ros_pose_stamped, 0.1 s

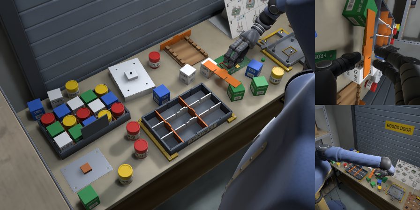R 436 -694 99, 23 84 -50, 12 48 87, 25, tips 0 -25 177, 15 23 178, -15 23 178. Base. Camera 125 452 1268, 32 -52 -79, -85 -52 0
pose: {position: {x: 0.4364, y: -0.6944, z: 0.0991}, orientation: {x: 0.113, y: 0.858, z: 0.497, w: 0.070}}
gripper: {position: 0.0255}
thumb: {thumb_x: 0.0000, thumb_y: -0.0248, thumb_z: 0.1769}
index: {index_x: 0.0152, index_y: 0.0233, index_z: 0.1778}
middle: {middle_x: -0.0152, middle_y: 0.0231, middle_z: 0.1778}
base: {forward: 0.0000, left: 0.0000, turn_left: 0.000}

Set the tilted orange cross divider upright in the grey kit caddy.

pose: {position: {x: 0.4350, y: -0.6999, z: 0.0934}, orientation: {x: 0.113, y: 0.833, z: 0.536, w: 0.078}}
gripper: {position: 0.0258}
thumb: {thumb_x: 0.0000, thumb_y: -0.0250, thumb_z: 0.1765}
index: {index_x: 0.0152, index_y: 0.0230, index_z: 0.1776}
middle: {middle_x: -0.0152, middle_y: 0.0234, middle_z: 0.1778}
